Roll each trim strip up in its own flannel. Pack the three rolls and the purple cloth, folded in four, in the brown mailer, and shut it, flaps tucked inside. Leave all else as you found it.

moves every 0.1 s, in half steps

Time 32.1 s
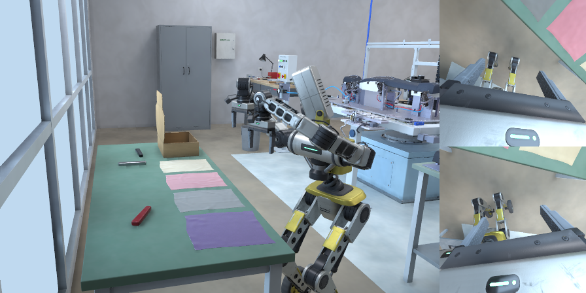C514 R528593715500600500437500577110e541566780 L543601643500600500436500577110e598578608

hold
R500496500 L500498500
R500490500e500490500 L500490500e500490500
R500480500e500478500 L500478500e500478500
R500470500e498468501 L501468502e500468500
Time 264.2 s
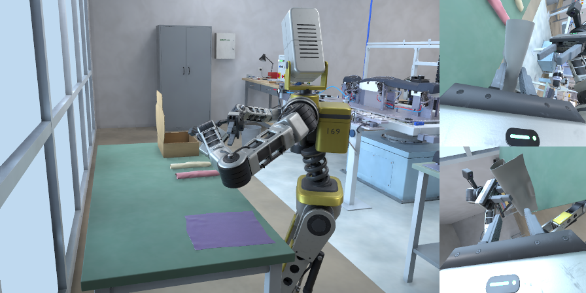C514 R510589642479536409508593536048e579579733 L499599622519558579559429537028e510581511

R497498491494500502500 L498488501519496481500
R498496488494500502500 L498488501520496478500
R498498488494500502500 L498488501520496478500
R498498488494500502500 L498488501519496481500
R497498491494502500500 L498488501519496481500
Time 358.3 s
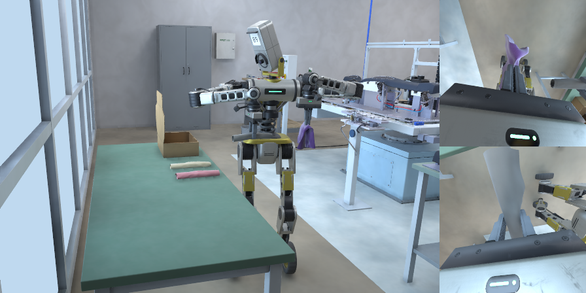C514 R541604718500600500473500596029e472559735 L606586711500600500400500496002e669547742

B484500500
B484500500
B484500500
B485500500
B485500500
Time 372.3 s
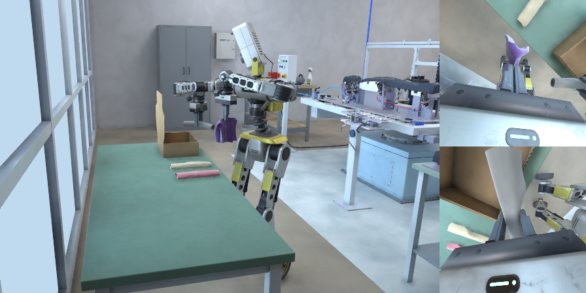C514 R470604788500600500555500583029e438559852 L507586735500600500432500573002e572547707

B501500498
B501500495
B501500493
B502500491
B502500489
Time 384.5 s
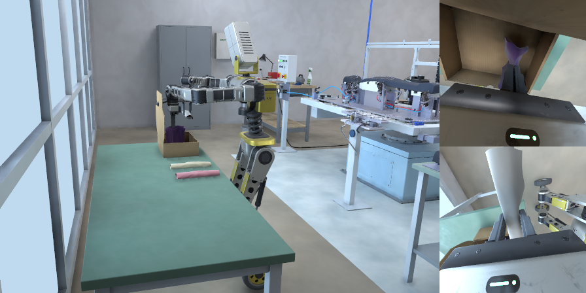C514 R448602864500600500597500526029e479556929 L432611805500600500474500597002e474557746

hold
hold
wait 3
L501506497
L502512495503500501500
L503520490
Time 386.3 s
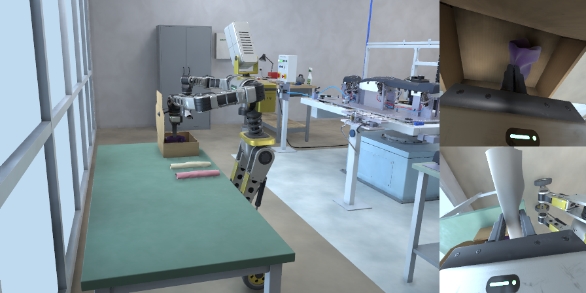C514 R448602864500600500597500526029e479556929 L435623794498600507474493596002e479565733

L504520482503500501500
L506520481
L506520481504500499500
L504520482
L504522482503500501500
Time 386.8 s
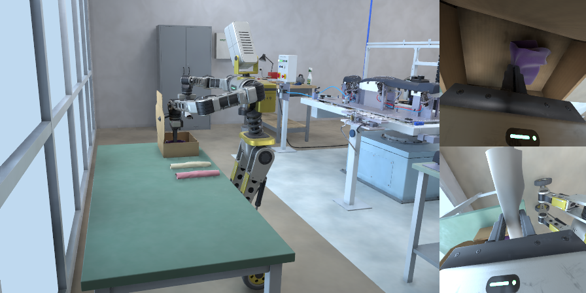C514 R448602864500600500597500526029e479556929 L437629789498600509474491596002e482568728

L504522482503500501500
L505522484503500501500
L505522484503500501500
L504522482503500501500e509502484
L506520479e512502481
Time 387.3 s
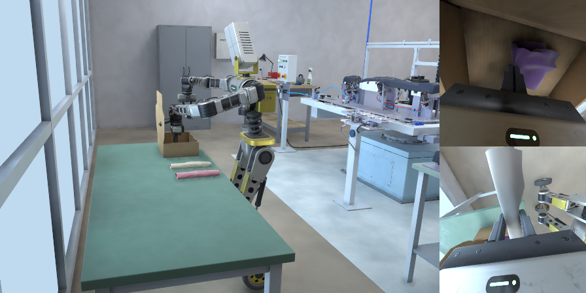C514 R448602864500600500597500526029e479556929 L438635784496599511474488596002e485570723

L506516479503500501500
L506516479
L506516479502500499500
L505514484502500499500
L504508486
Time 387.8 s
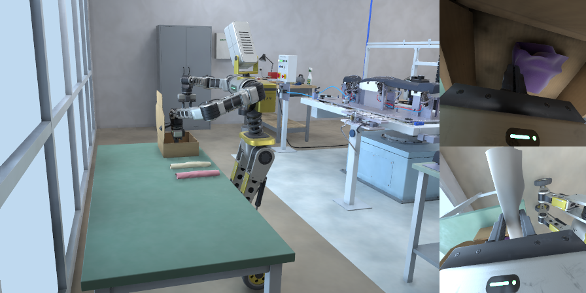C514 R448602864500600500597500526029e479556929 L439639779496599513474486596002e488572719

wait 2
L500500500
hold
R499500498
R502502489
R504504475
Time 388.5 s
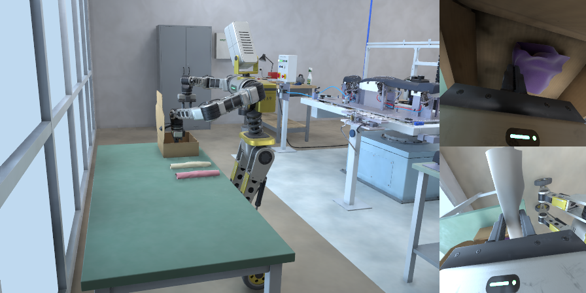C514 R448602863500600500597500526029e478556928 L440639779496599513475486596002e489572718

R508508461
R510510450
R510510444
R510510444
R513512445
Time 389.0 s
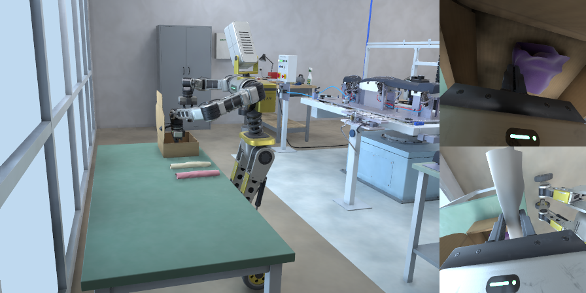C514 R450604850500600500597500526029e469559919 L439639779496599513474486596002e489572718

R513512445
R510510444
R509510446500502500500
R508508457
R506506468
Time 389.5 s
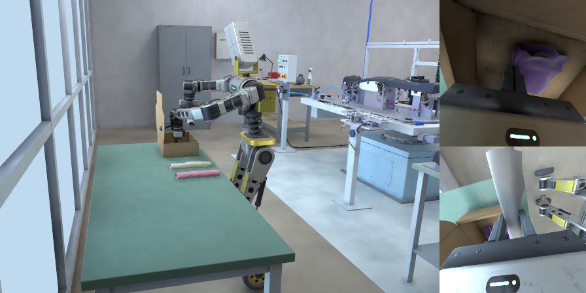C514 R453607836500600501597500525029e460561907 L439639779496599513475486596002e489572718

R505504484
hold
hold
hold
R501500497493500498500
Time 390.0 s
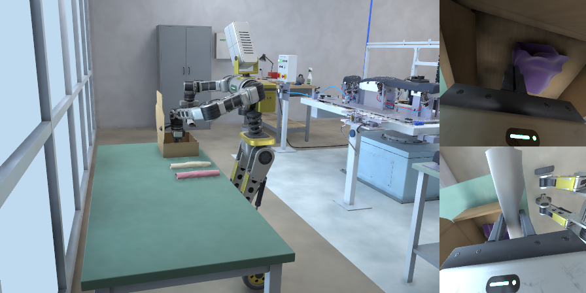C514 R454608834500600500597500525029e459562905 L439639779496599513475486596002e489572718

R502500493489500498500
R502500489482500496500
R504502486475498494500
R504502486472498493500
R504502486472500493500
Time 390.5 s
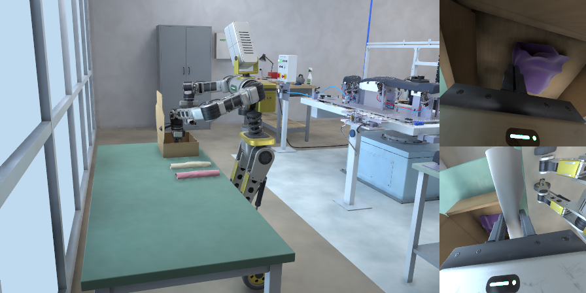C514 R455608831505598479597500526029e463564912 L440639779496599513475486596002e489572718

R502502487479500494500
R501500491484500497500
hold
R502500499497500499500
hold
hold
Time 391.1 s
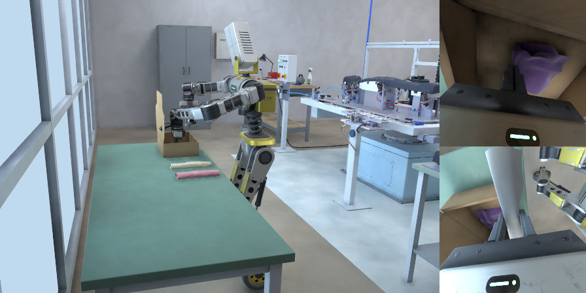C514 R455608829508595470597500526029e466566916 L439639779496599513474486596002e489572718

L500500500500500500516
hold
hold
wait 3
L501498496
L502492489
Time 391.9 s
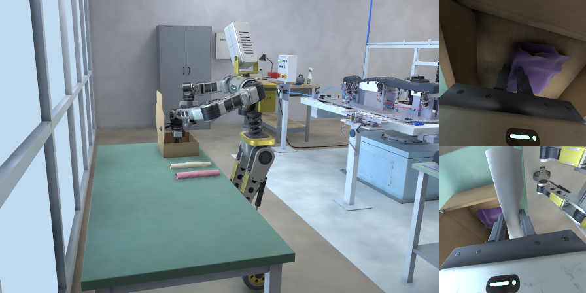C514 R455608829508595470597500526029e466566916 L440639778496599513475486596018e489572718

L502478489496500499500
L503464490493500498500
L502452493490500497500
L503442490490500497500
L510438492493500498500
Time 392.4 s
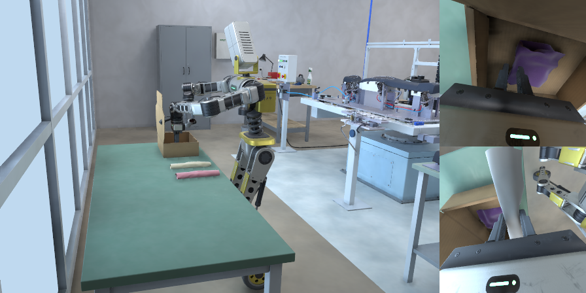C514 R455608829508595470597500526029e466566916 L440628776498600507474493596018e488567717

L515440488493500498500e501462489
L523440486493500498500e504462486
L528440484493500498500e509466482
L527450486495500498500e509474484
L522464490
